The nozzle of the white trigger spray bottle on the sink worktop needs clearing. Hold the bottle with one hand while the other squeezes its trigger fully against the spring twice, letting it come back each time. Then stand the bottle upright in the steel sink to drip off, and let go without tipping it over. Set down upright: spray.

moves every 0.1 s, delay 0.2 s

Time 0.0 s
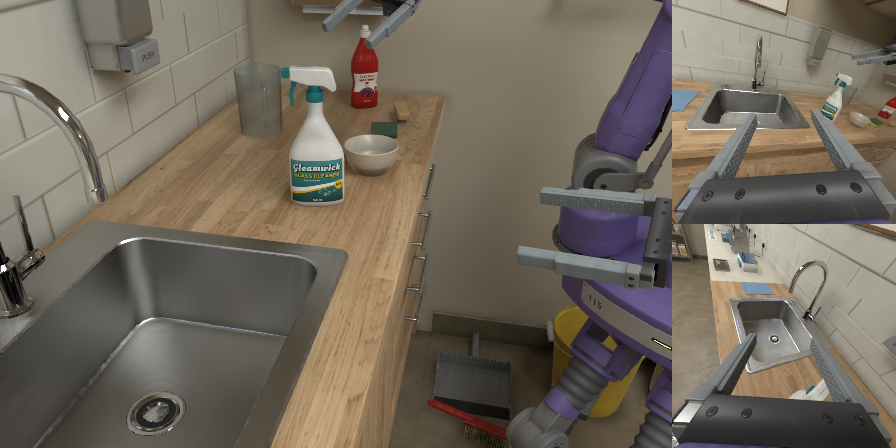C529 R502549491436542436425484564080e639533495 L549575385415512551546470584080e662532429

hold
R496501503500503499500
R490503507501508497500
R484505512501513495500
R480507517501518493500
R479508522501523492500
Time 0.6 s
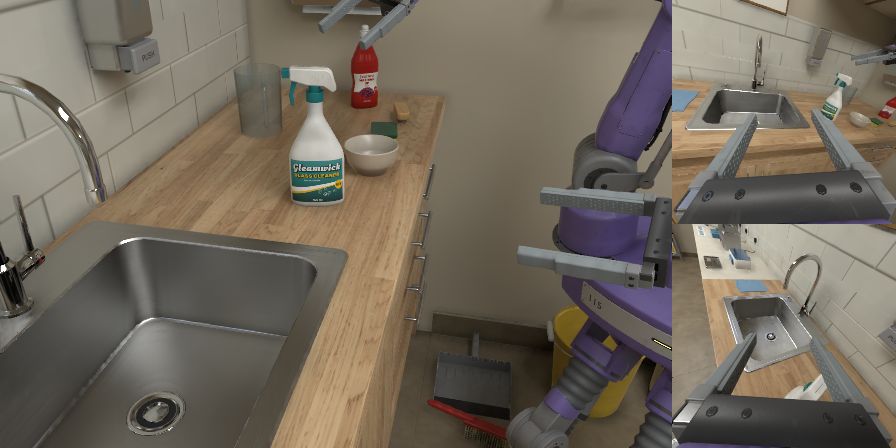C529 R499550494431545443432486572080e639533496 L549575385415512551546470584080e662532429

R482509524501525491500
R489509525500526491500
R495509525499526491500
R500508523498525492500
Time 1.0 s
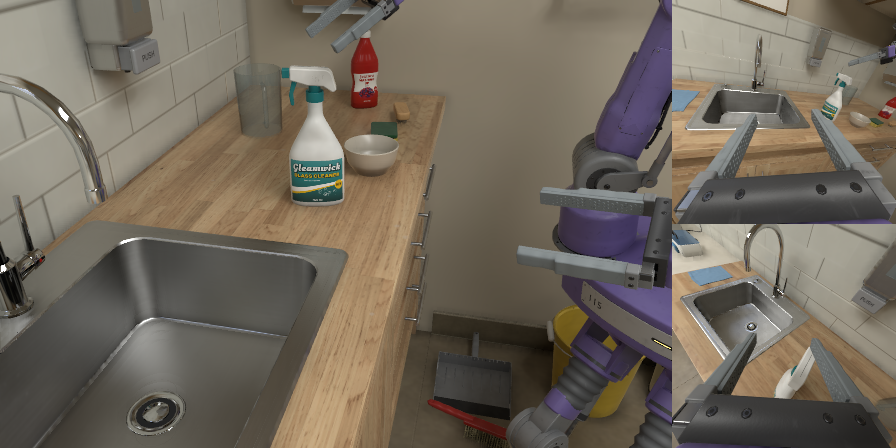C529 R491554505423556470460493591080e639533498 L549575385415512551546470584080e662532429

R504507521498523492500
R506505516498519494500
R505504511499513496500
R503503507499508497500
